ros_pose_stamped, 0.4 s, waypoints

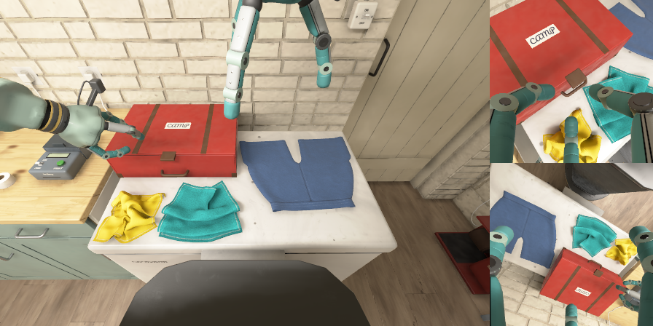R 382 -24 466, 0 0 -100, 0 100 0, 142, tips 0 -82 147, 71 41 147, -71 41 147. L 512 299 242, 51 -39 -77, -20 -92 34, 47, tips 0 32 146, 27 -16 146, -27 -16 146. Base. Head 0 48. Camera 104 2 603, 67 0 -75, 0 -100 0
right_pose: {position: {x: 0.3825, y: -0.0238, z: 0.4664}, orientation: {x: 0.000, y: -1.000, z: 0.001, w: 0.001}}
right_gripper: {position: 0.1421}
right_thumb: {thumb_x: 0.0000, thumb_y: -0.0818, thumb_z: 0.1467}
right_index: {index_x: 0.0707, index_y: 0.0408, index_z: 0.1467}
right_middle: {middle_x: -0.0707, middle_y: 0.0408, middle_z: 0.1467}
left_pose: {position: {x: 0.5124, y: 0.2991, z: 0.2422}, orientation: {x: 0.938, y: -0.046, z: 0.281, w: 0.195}}
left_gripper: {position: 0.0469}
left_thumb: {thumb_x: 0.0000, thumb_y: 0.0323, thumb_z: 0.1460}
left_index: {index_x: 0.0268, index_y: -0.0156, index_z: 0.1462}
left_middle: {middle_x: -0.0267, middle_y: -0.0157, middle_z: 0.1462}
base: {forward: 0.0000, left: 0.0000, turn_left: 0.000}
head: {pan: 0.001, tilt: 0.839}

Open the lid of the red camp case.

right_pose: {position: {x: 0.3826, y: -0.0238, z: 0.4663}, orientation: {x: 0.000, y: -1.000, z: 0.001, w: 0.001}}
left_pose: {position: {x: 0.5175, y: 0.2786, z: 0.1978}, orientation: {x: 0.904, y: -0.059, z: 0.346, w: 0.244}}
left_gripper: {position: 0.0498}
left_thumb: {thumb_x: 0.0000, thumb_y: 0.0330, thumb_z: 0.1462}
left_index: {index_x: 0.0281, index_y: -0.0162, index_z: 0.1463}
left_middle: {middle_x: -0.0281, middle_y: -0.0162, middle_z: 0.1463}
base: {forward: 0.0001, left: 0.0001, turn_left: 0.000}
